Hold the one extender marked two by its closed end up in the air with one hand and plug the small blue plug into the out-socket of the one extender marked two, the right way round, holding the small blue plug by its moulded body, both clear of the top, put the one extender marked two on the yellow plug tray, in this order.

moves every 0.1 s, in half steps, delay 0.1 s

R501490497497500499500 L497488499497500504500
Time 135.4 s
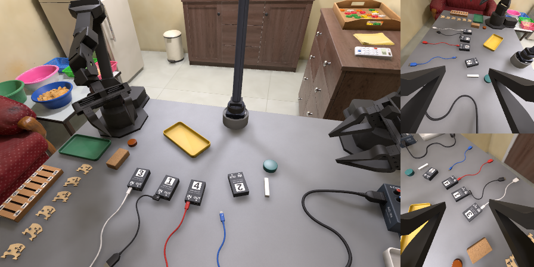C544 R441596357545570444423499436066 L560586323425563521529503596066

R508490494494490505500
R517488490486476513500
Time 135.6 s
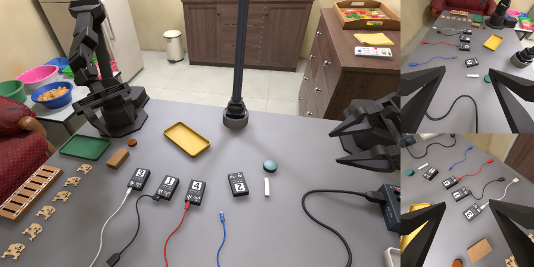C544 R441596357545570444423499436066 L560586323425563521529503596066

R533490487476452529500
R546494485469430541500
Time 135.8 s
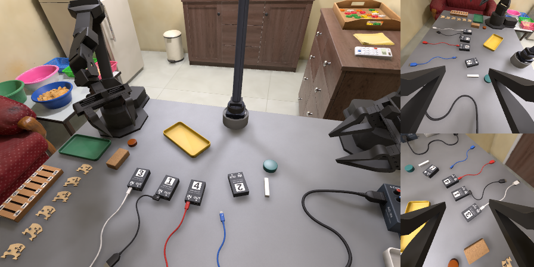C544 R442597357546570446428494431066 L560586323425563521529503596066

R555502485463414553500
R559506484460406556500
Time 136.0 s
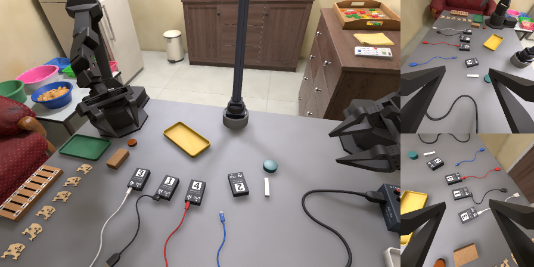C544 R446597356548572449446479419066 L560586323425563521529503596066

R560508483459404554500
R560508481459402550500
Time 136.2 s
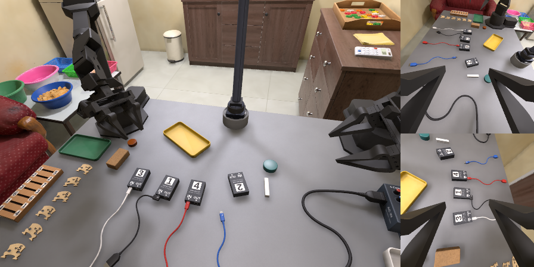C544 R450599355548575455474463411066 L560586323425563521529503596066

R560508481459402548500
R560508481459402548500
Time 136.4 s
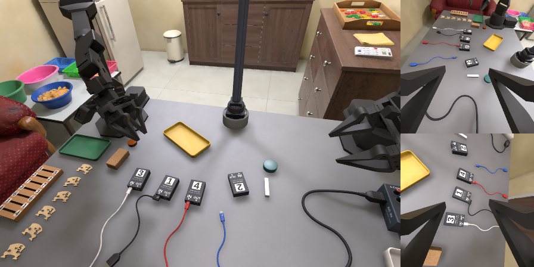C544 R455601354549578460506452413066 L560586323425563521529503596066

R561508480458400546500
R562508482459398544500
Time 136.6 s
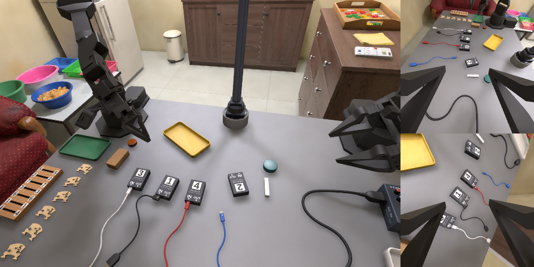C544 R459602353548580465536446424066 L560586323425563521529503596066

R561508480460396541500
R560508481461396538500
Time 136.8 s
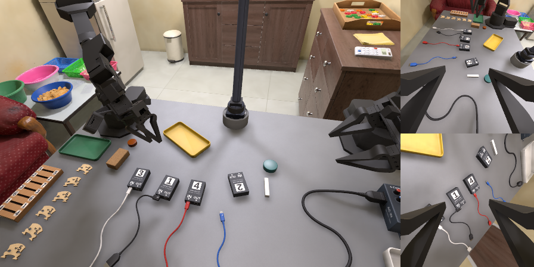C544 R463604352547583470563445446066 L560586323425563521529503596066

R560508481460394537500
R560508483461394534500
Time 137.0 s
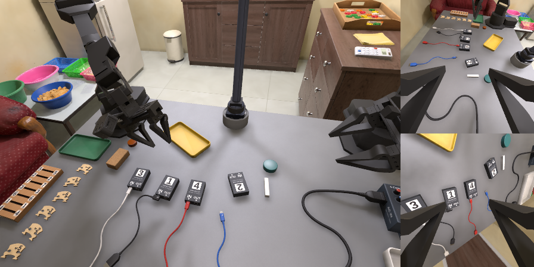C544 R468606351545586476582449474066 L560586323425563521529503596066

R562506482462392533500
R562506482463392530500
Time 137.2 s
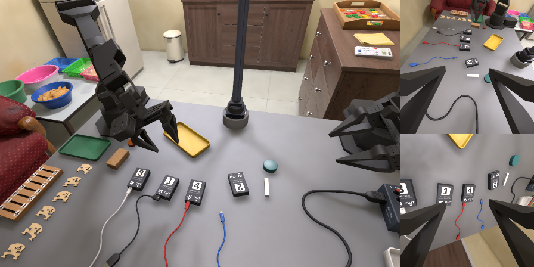C544 R472607350543588480590457505066 L560586323425563521529503596066

R562506482463390530500
R562508482466390527500
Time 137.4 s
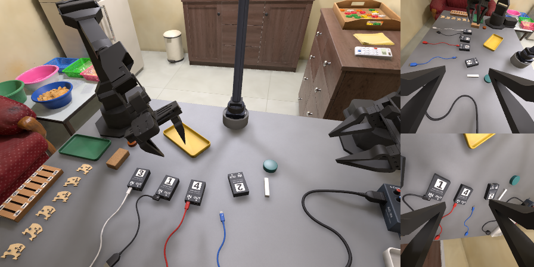C544 R477609349540590485587467537066 L560586323425563521529503596066

R562508482468390526500
R562508482469390523500
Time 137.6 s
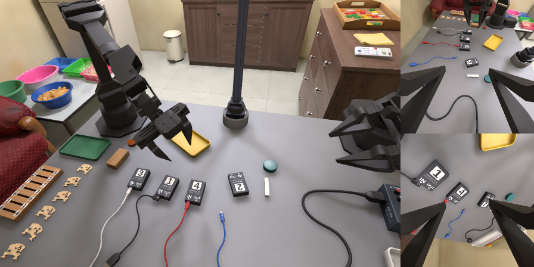C544 R481611347537592489573479565066 L560586323425563521529503596066

R561506480469388523500
R562506482472386520500
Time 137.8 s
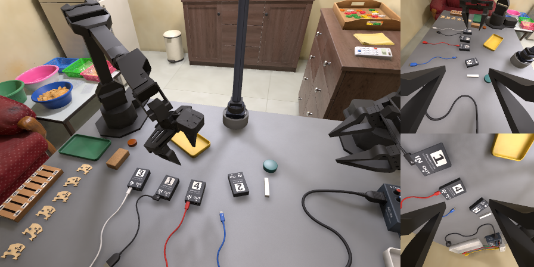C544 R485612346533594492549490586066 L560586323425563521529503596066

R562506482474386519500
R560506483475386518500
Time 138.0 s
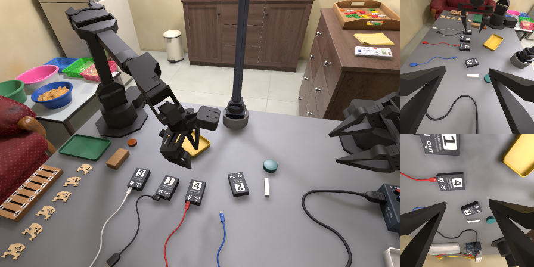C544 R490614345529596496519499598066 L560586323425563521529503596066

R560504483477386517500
R560504483479386516500
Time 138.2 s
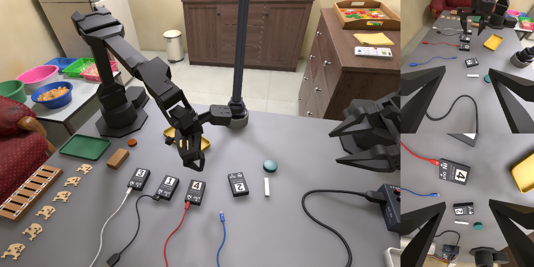C544 R495616343523597499477506597066 L560586323425563521529503596066

R560506483483384515500
R560506483483384517500
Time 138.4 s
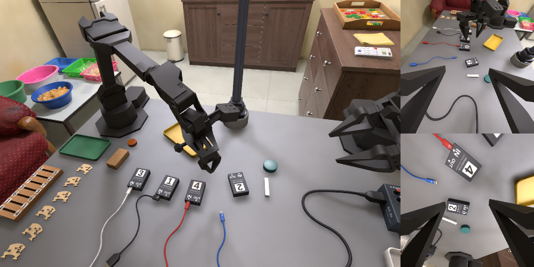C544 R499617343519598501454508588066 L560586323425563521529503596066

R560506483487384515500
R560504483489384514500
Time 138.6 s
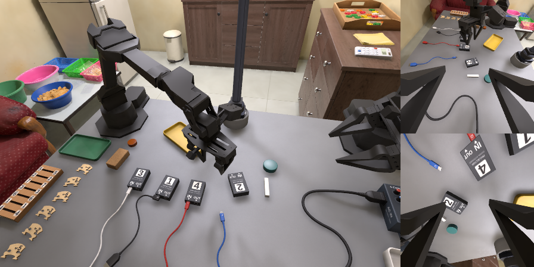C544 R503619341513599503427508567066 L560586323425563521529503596066

R562506482493384512500
R562510482493386512500
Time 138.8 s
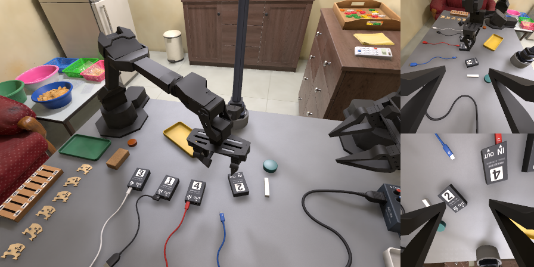C544 R507621340508600504408506539066 L560586323425563521529503596066

R557518484493410510500
R550528488495444504500
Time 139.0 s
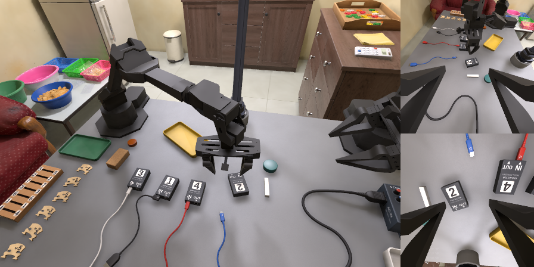C544 R513624338501600505400501501066 L560586323425563521529503596066

R538524491496474500500
R523510492
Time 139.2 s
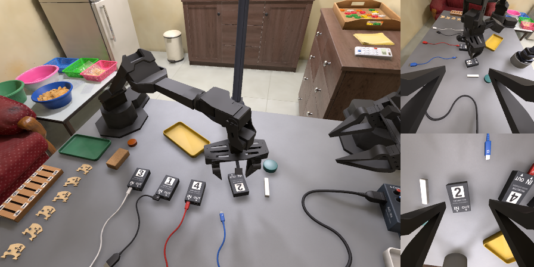C544 R516627338500600505400500492066 L560586323425563521529503596066

hold
hold
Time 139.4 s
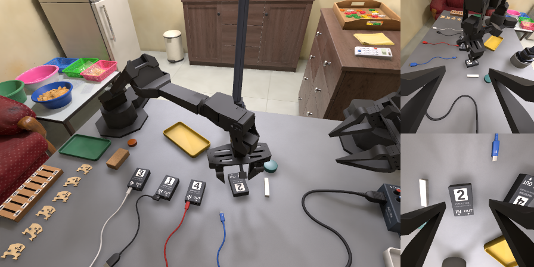C544 R517629338499600505401500490066 L560586323425563521529503596066

R508484494497500495500
R508492494501508493500
R508498494505518487500
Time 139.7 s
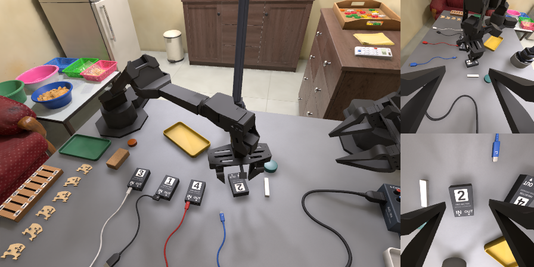C544 R517629337499600505401500490066 L560586323425563521529503596066

R515490489509530478500
R518480487512538470500
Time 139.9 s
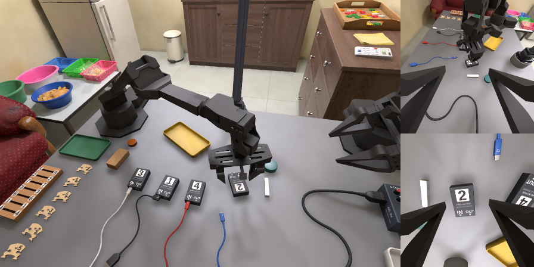C544 R518630338501600506400501493066 L560586323425563521529503596066

R522476485513540467500
R521484488512538470500
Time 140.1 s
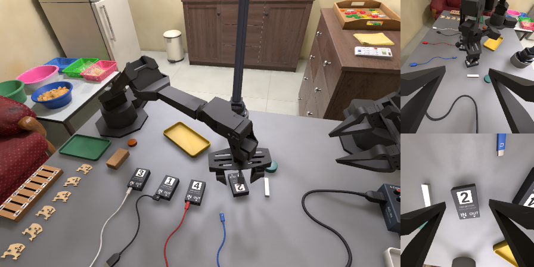C544 R519632337507599510400507503066 L560586323425563521529503596066

R516502492509526478500
R510522498506514489500
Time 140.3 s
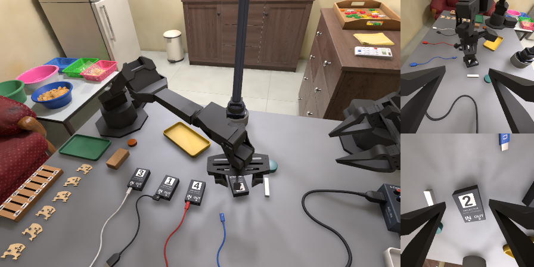C544 R520634336515598514402513515066 L560586323425563521529503596066

R506522499
R504518500
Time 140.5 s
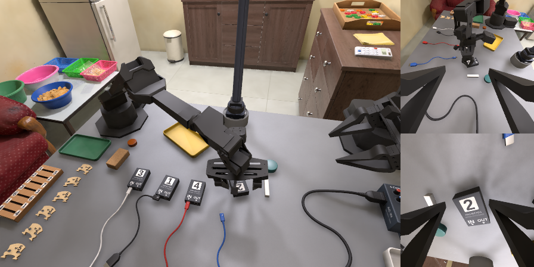C544 R520637336519597515403516520066 L560586323425563521529503596066

hold
hold
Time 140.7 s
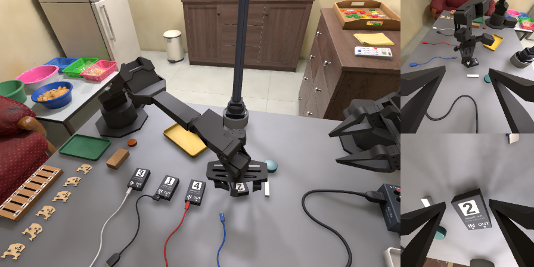C544 R520639336520597515404516521066 L560586323425563521529503596066

hold
hold
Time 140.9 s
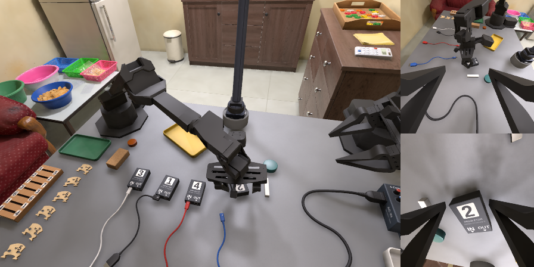C544 R520640336520597515404516521066 L560586323425563521529503596066

R504490498498500496460
R504490498498500496460
